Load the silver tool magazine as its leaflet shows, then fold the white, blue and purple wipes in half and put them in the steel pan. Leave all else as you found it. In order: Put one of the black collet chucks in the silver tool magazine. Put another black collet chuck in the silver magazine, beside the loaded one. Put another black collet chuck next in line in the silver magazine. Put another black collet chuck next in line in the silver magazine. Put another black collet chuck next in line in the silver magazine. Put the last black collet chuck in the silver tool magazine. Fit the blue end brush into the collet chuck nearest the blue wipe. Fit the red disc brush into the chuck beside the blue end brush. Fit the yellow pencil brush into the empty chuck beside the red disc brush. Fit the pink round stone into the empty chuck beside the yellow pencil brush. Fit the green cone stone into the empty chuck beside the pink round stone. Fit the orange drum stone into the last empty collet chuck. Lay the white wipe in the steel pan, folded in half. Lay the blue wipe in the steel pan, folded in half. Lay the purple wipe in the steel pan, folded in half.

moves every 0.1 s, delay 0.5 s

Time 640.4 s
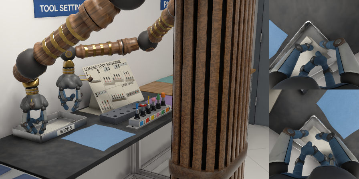C514 R418635709500600500445500416000t500460679i520500679m500474613r475500679e519551731 L385651669510599493445499416000t500538678i517500679m500526613r480500679e410554578

L500500498t500506501
Lt500507503
Lt500507504
Lt500506505
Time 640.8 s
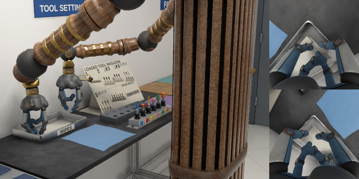C514 R418635709500600500445500416000t500460679i520500679m500474613r475500679e519552731 L385652669510599493445499416000t500537677i517500679m500526613r480500679e410554578

Lt500504505
Lt500503504
Lt500501501
L501501499t500501498
L502500501t500503496
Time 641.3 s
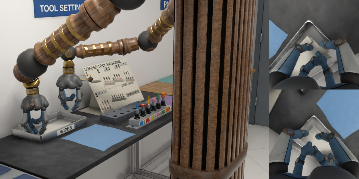C514 R418635709500600500445500416000t500460679i520500679m500474613r475500679e519551731 L385652669510599493445499416000t500540678i517500679m500526613r480500679e410554578

L503499502t500507497
L503499503t500505497
L503499503t500500497
L503500502t500496499
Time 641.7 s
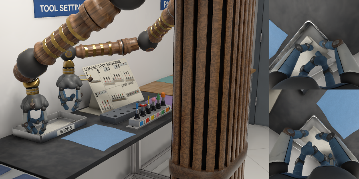C514 R418635709500600500445500416000t500460679i520500679m500474613r475500679e519551731 L385652669510599492445499416000t500539681i517500679m500526613r480500679e410554578

L502500501t500496502
Lt500498503
hold
Lt500500501
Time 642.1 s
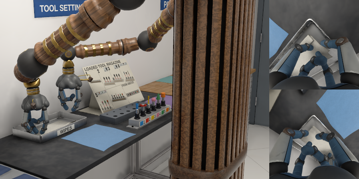C514 R418635709500600500445500416000t500460679i520500679m500474613r475500679e519552731 L386652671510599493446499416000t500544677i517500679m500526613r480500679e410554579

hold
L501500499
hold
hold
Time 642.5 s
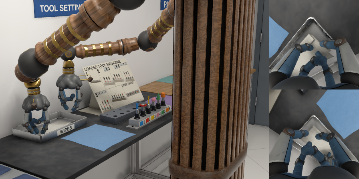C514 R418635709500600500445500416000t500460679i520500679m500474613r475500679e519551731 L386652671510599493446500416000t500540679i517500679m500526613r480500679e411554580

hold
L501500499
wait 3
L501500498
hold
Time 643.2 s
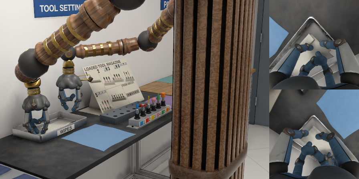C514 R418635709500600500445500416000t500460679i520500679m500474613r475500679e519551731 L386653672510599493446500416000t500540679i517500679m500526613r480500679e411554580

hold
L500500500
L498500500
L498500501
L498499501
L497499501
L497499501
L498499500
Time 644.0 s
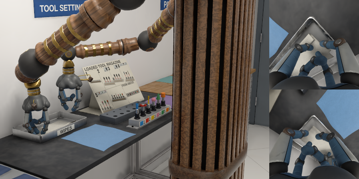C514 R418635709500600500445500416000t500460679i520500679m500474613r475500679e519551731 L386653672510599493446500416000t500540679i517500679m500526613r481500678e411555580

L498500500
L498500501
L498499501
hold
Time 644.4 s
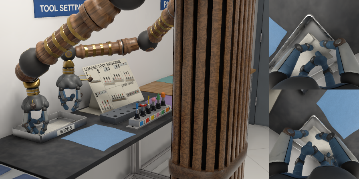C514 R418635709500600500445500416000t500460679i520500679m500474613r475500679e519551731 L385653673510599493446500416000t500540679i517500679m500526613r481500678e411554582

hold
hold
L502499497
L503499497
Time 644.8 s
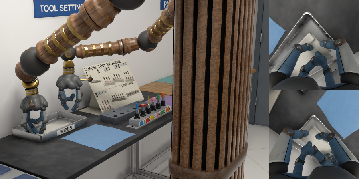C514 R418635709500600500445500416000t500460679i520500679m500474613r475500679e519551731 L384653673510599493445500416000t500540679i517500679m500526613r482500678e412553584

L504500496r499500501
L505500496e499498501
L505499496
L505499496
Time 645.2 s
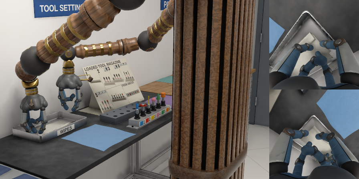C514 R418635709500600500445500416000t500460679i520500679m500474613r475500679e519551731 L383653674510599493445500416000t500540679i517500679m500526613r481500678e412553584

L505500496
L505500496
L505500496
L506500496
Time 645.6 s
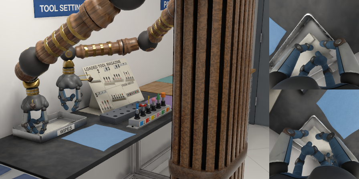C514 R418635709500600500445500416000t500460679i520500679m500474613r475500679e519552731 L385653673510599493445500416000t500540679i517500679m500526613r481500678e411553582

L505500496
L504500497
L504500497
L504500497
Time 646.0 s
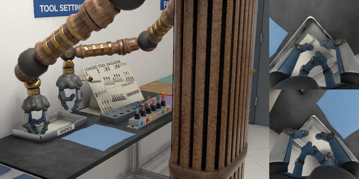C514 R418635709500600500445500416000t500460679i520500679m500474613r475500679e519552731 L386653671510599493446500416000t500540679i517500679m500526613r481500678e411554580

hold
hold
hold
L501497499
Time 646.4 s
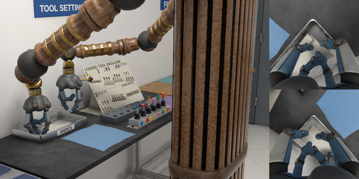C514 R418635709500600500445500416000t500460679i520500679m500474613r475500679e519552731 L388653670510599493446500416000t500540679i517500679m500526613r481500678e411555578

L501494499
L501492499
L501492499
hold
L500497499
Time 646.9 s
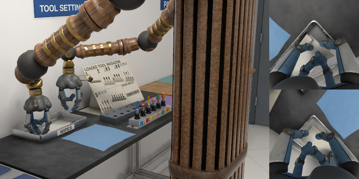C514 R418635709500600500445500416000t500460679i520500679m500474613r475500679e519552731 L389653670510599493446500416000t500540679i517500679m500526613r481500678e411555578

hold
hold
Lt500488500r493500500
hold
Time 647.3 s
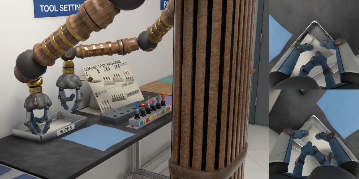C514 R418635709500600500445500416000t500460679i520500679m500474613r475500679e519552731 L389650670510599493446500416000t500540679i517500679m500526613r480500679e410555577

Lt500490500r493500500
Lt500496500r493500500
Lr493500499
Lr493500499
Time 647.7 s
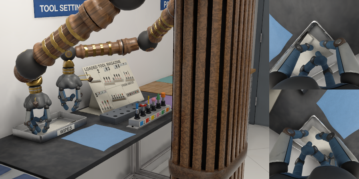C514 R418635709500600500445500416000t500460679i520500679m500474613r475500679e519552731 L389650670510599493446500416000t500538679i517500679m500526613r479500679e410555577

Lr493500499
Lr492500500
Lr491500500
Lr490500501
